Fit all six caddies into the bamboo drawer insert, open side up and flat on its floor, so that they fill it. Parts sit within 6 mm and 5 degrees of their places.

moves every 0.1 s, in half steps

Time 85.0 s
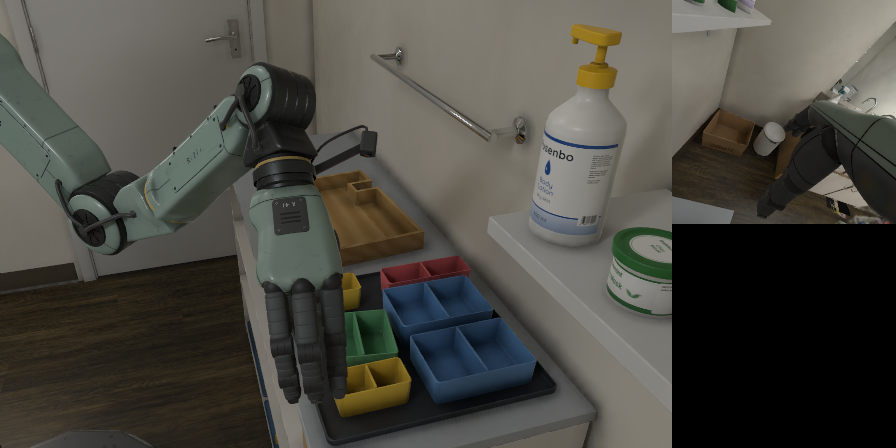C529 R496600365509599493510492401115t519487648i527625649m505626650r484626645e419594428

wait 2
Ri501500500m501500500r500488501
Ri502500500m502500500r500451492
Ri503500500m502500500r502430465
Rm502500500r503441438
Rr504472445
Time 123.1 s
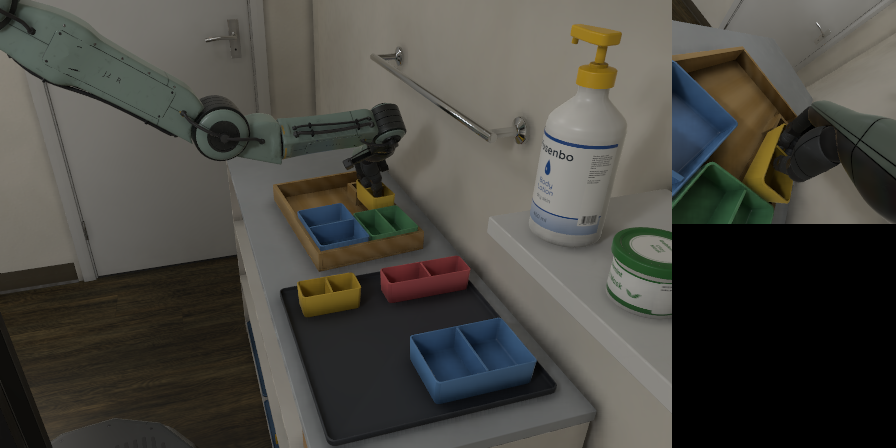C529 R520652563523596516462493592000t520546648i531564650m508564650r487551567e444587494

R504536501
R505528503
R504518501
R500508500
hold
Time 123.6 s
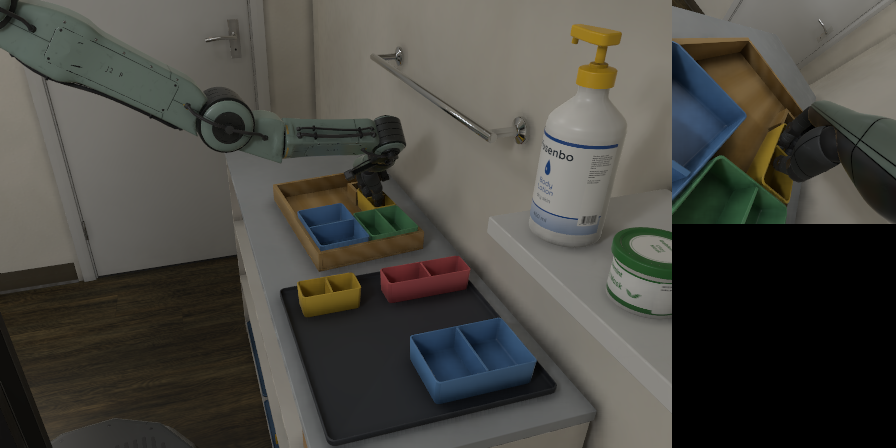C529 R521658563523596517462493592000t520546648i531564650m508564650r487551567e447583495

hold
Rt501509497i499495498m499496498
R500502500t500503499i499498499m500499499
R500500500t500499500i500501500m500501500
R502496501
R500486500t500499500i500501500m500501500
R501470498t500499500i500501500m500501500
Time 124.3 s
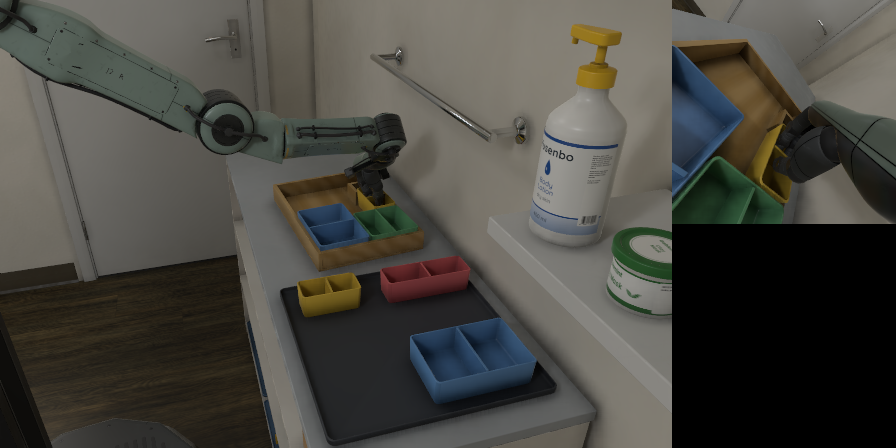C529 R521656563523596516462493592003t520544648i531566650m508566650r487551567e446584495

R502454492500504500500t500497500i500503500m500503500
R505442483500510500500t500494500i500508500m500508500r500499503
R509446457502518501500t500493500i500508500m500508500r500497507
R514454429502524501500t500496500m500506500r500497508
R519468410502528501500i500503500r500498507
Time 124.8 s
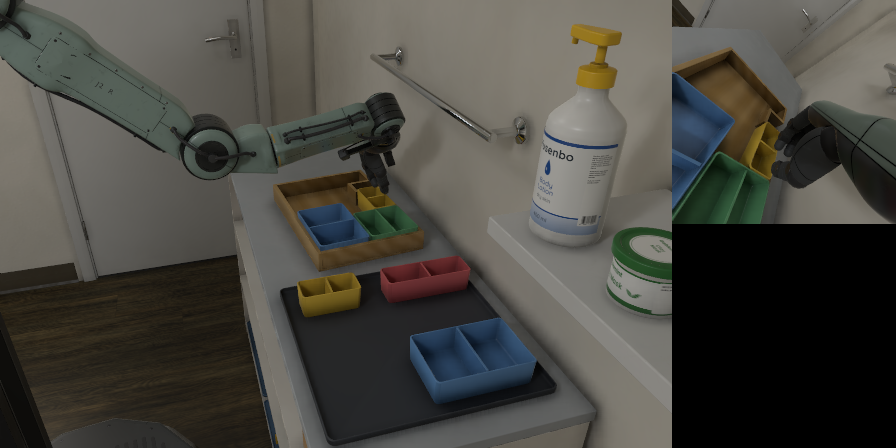C529 R524642551526596514477492597019t520537648i531574650m508575650r487548575e440594488

R523480403504530501500r500500505
R524490401506532500500r500500504
R523496403506532500500
R521500402504534501500
R523500403504534501500
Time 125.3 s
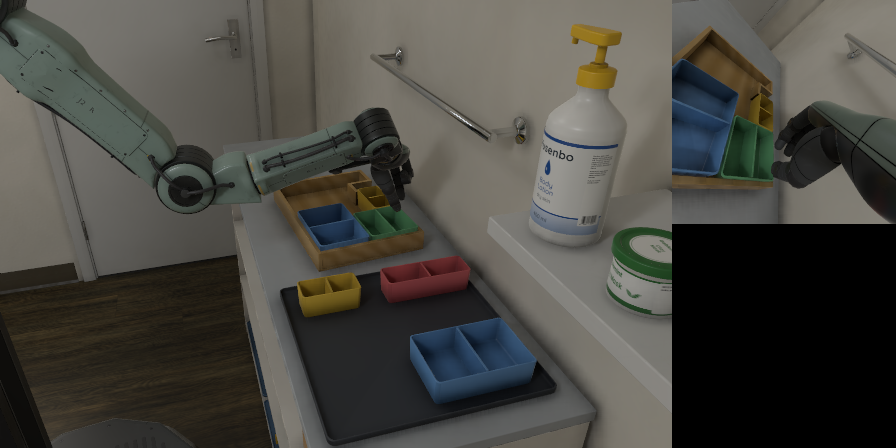C529 R530640524530595510508487599019t520537648i531575650m508575650r487548580e433603475

R523500405504534501500
R522502407504534501500
R522502407504536501500
R522500409504536499500
R521500410504534499500
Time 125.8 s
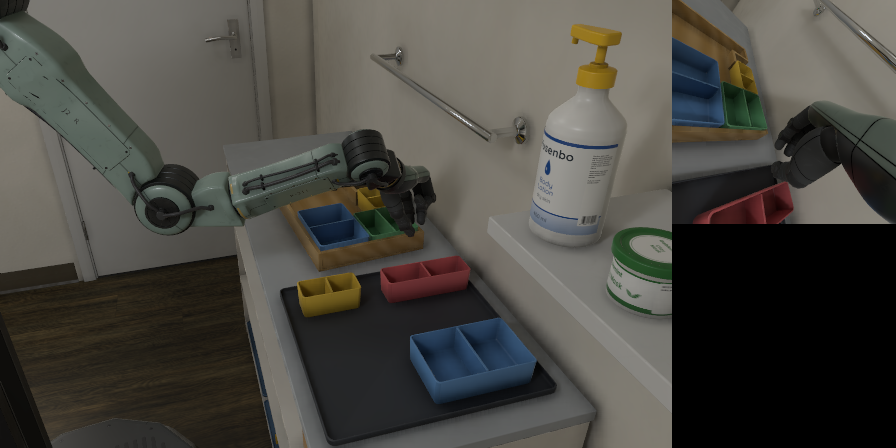C529 R536640497531595505540482590019t520537648i531575650m508575650r487548580e427608465

R522502409504534501500
R522500409504534501500
R522500409504536501500
R522500407502536501500
R522500407500534500500
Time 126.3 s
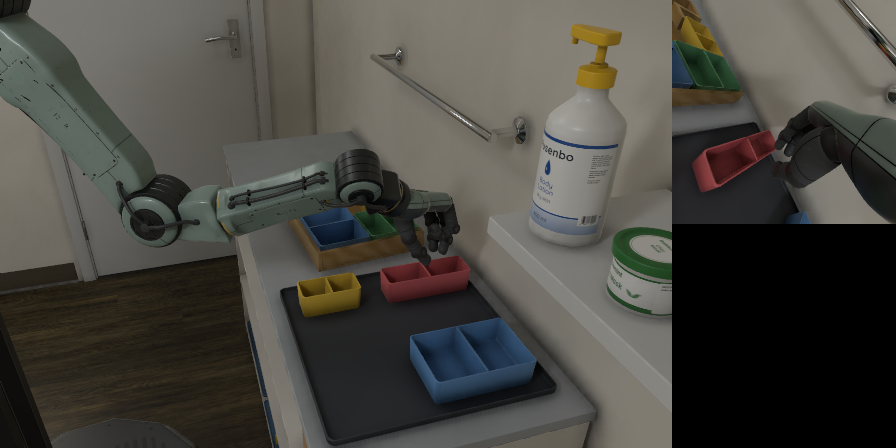C529 R542640471531595498568479570019t520537648i531575650m508575650r487548580e424610458

R524500407500534500500
R525500405498536501500
R525502405493534502500
R524504407489532503500
R524506409486532505500
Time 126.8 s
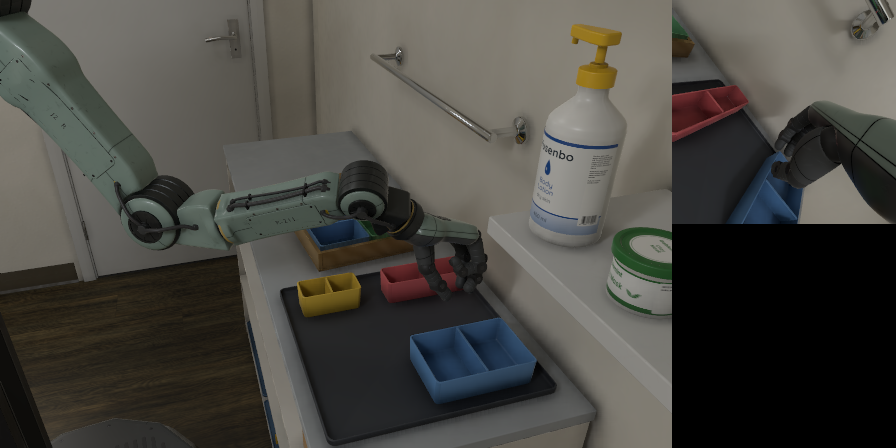C529 R548641446526595487586483548019t520537648i531575650m508575650r487548580e427608452

R524510415482530506500
R521516427480526505500
R516518444481520503500
R511520466485512502500
R506522485489506501500
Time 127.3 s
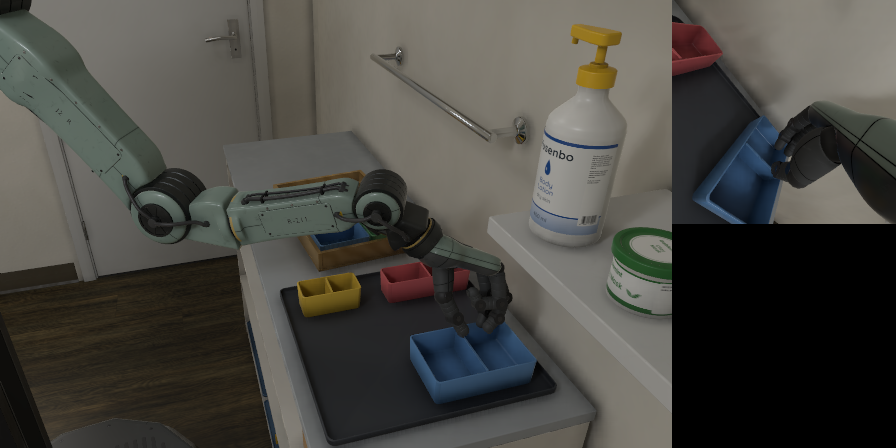C529 R553646427517593467595493530019t520537648i531575650m508575650r487548580e432604450

R501516496
R500506500
hold
hold
R499512502
R499524502500502500500
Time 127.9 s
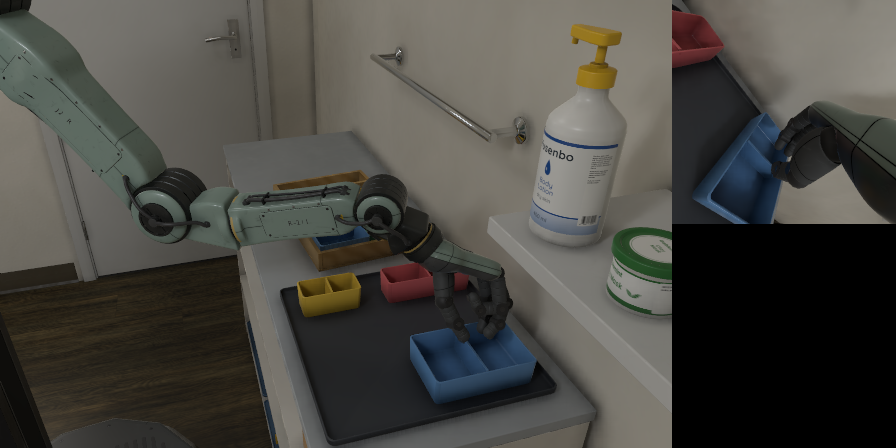C529 R553648427517592466595494530019t520537648i531575650m508575650r487548580e432604451

R499530502
R500530500
R500530500
R500528500
R500524500
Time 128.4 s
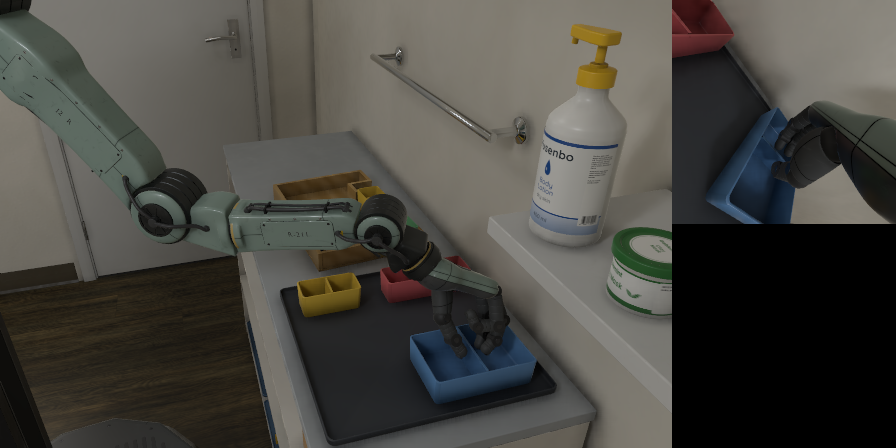C529 R553657427516592465596494529019t520537648i531575650m508575650r487548580e432604451

R500518500
R500510500
hold
hold
Rt500501500i500498500m500498500
Rt500504500i500495500m500495500
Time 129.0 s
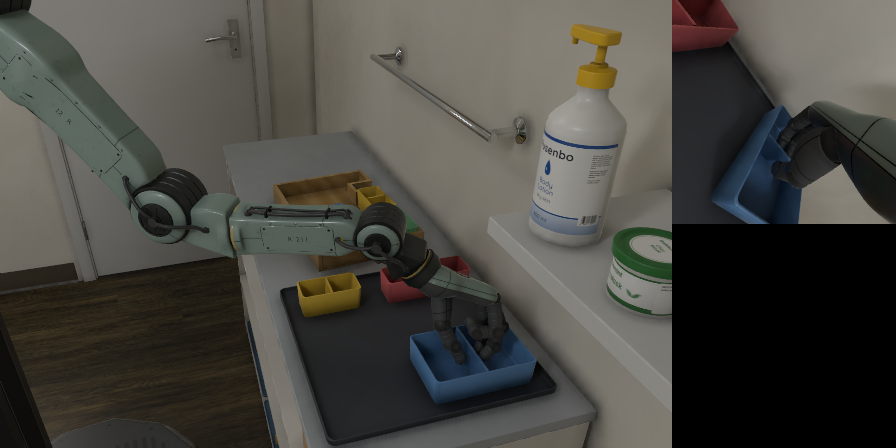C529 R553659427517592465596494529018t520537648i531574650m508574650r487548580e432604451

hold
Rt500504500i500495500m500495500
Rt499504500i500495500m500495500
Ri500495500m500495500
Rt500504500i500494500m500495500
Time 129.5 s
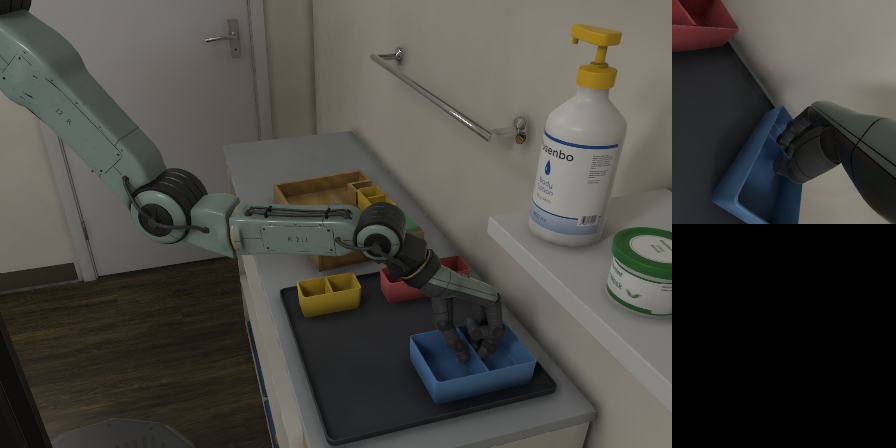C529 R553659427517592465596494529004t519543648i531566650m508566650r487548580e432604451

Rt500504500i500495500m500495500
Rt500502500m500499500
Rt501504499i499498499m499498499r500500499
R498502499t501509497i498496498m499496497r500500497
Rt501512495i498494497m499494496r500500496
R500498500t501511496
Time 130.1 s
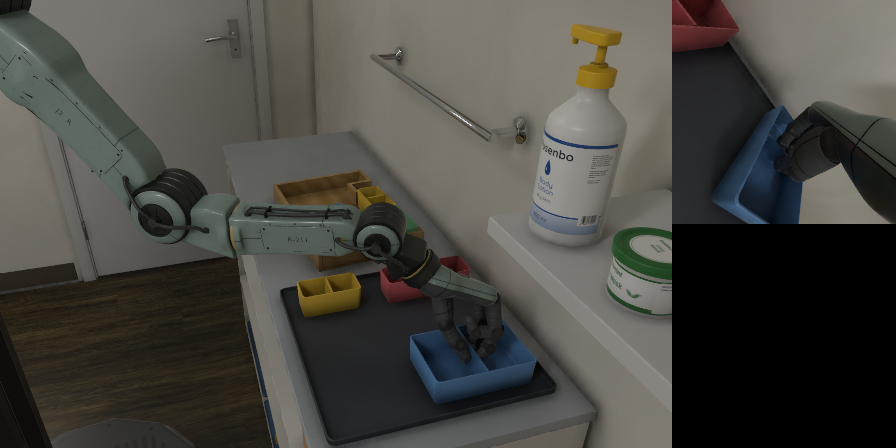C529 R553659427517592465596494529000t519546648i531564650m508565650r487548577e431604451

R500482500t501512496i499493497m500493497r500500496
R500464500
R500446500r500500497
R499434504500498500500i498494498r500501497
R490426522500492500500
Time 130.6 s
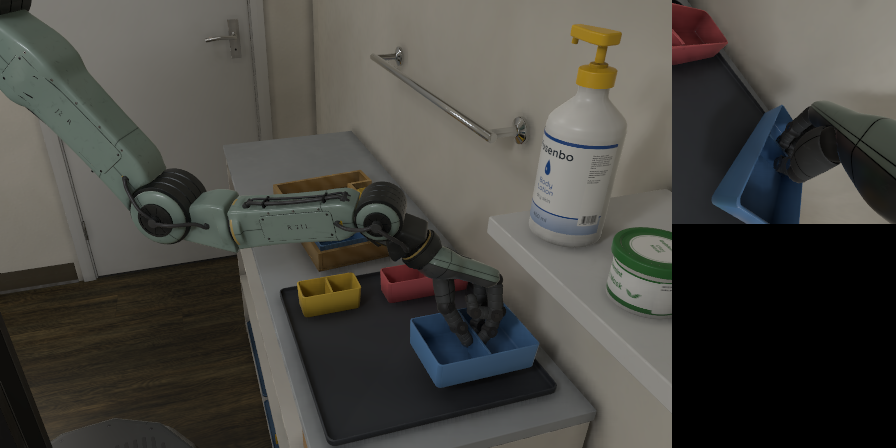C529 R553650427517592465595493529000t519545648i531563650m509564650r487548573e431604451

R476428543499486502500r500501497
R464448567499480502500
R455470585500476500500r500501498
R451484593499472502500
R451490595499470502500r500502499
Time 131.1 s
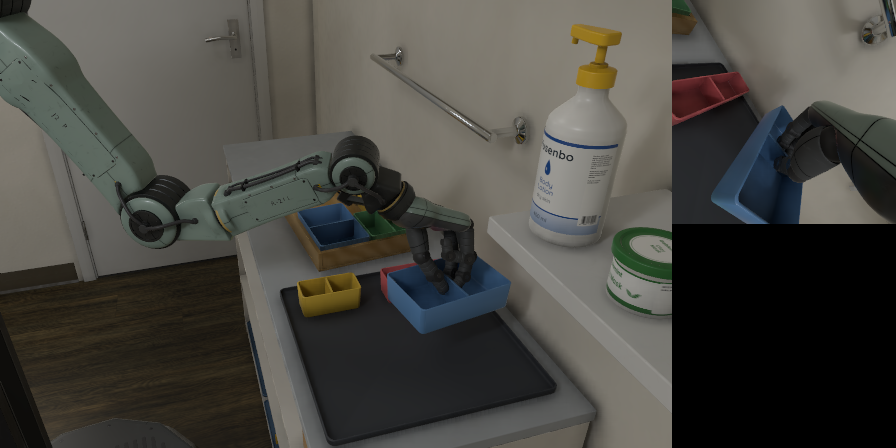C529 R543636446524592469588494548000t519545648i531564650m509564650r487550569e424610456

R449496594501470502500
R448500596501468502500
R450500597502468501500
R449500594502468501500
R449502594499466502500
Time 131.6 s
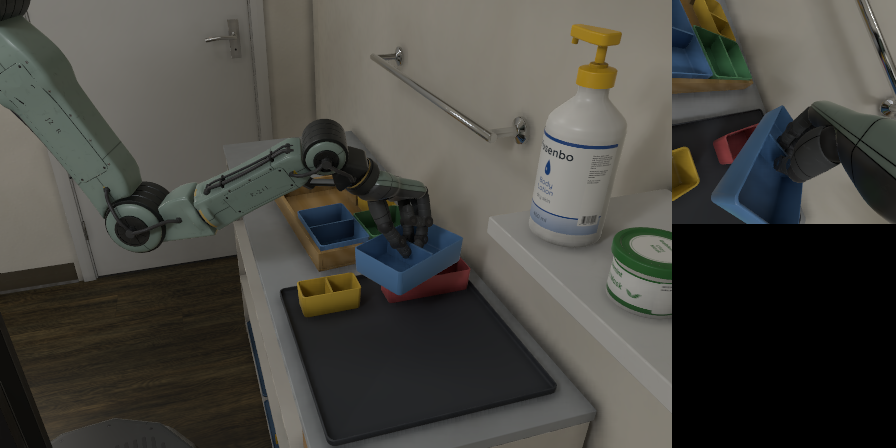C529 R531635470531592476572494569000t519545648i531564650m509564650r487552568e414615462

R451502595499464502500
R451500595502464501500
R449500594502464501500
R449500594501464502500
R451500595501464502500
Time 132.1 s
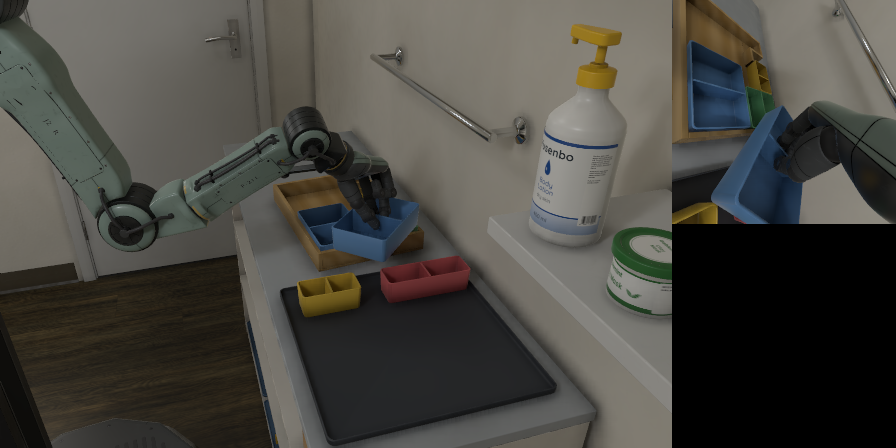C529 R516635499537592488542494590000t519545648i531564650m509564650r487552568e408618468

R451500595502464501500
R449502592502464501500
R451500593501464502500
R451500595501466502500
R451500595502466501500
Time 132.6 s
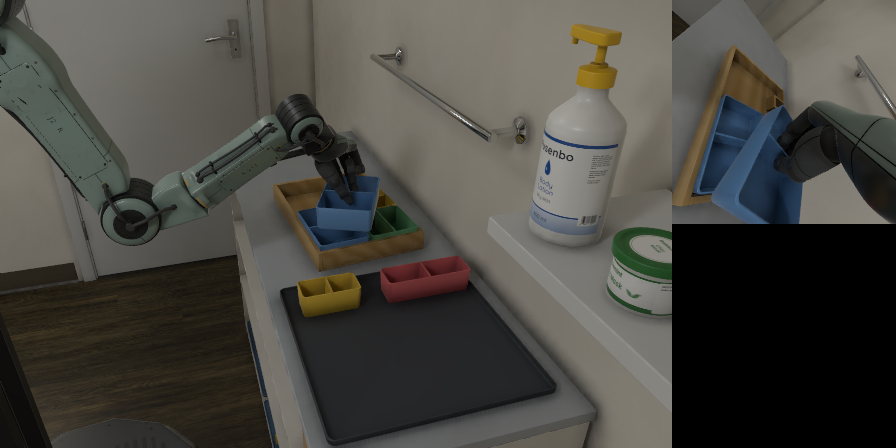C529 R504635522538592500514494599000t519545648i531564650m509564650r487552568e406618473

R451500595502466501500
R451500593502468501500
R451502593500470500500
R453504593499472502500
R453504593501472502500
